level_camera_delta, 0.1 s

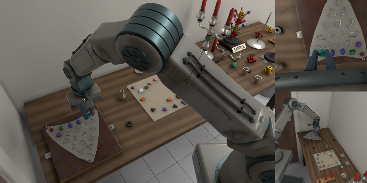R -176 651 518, 0 100 -1, -87 0 -50, 18. Base. Camera 746, 2 71 70, 100 -2 0

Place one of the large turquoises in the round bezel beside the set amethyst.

R456511475500500500482 B500500500
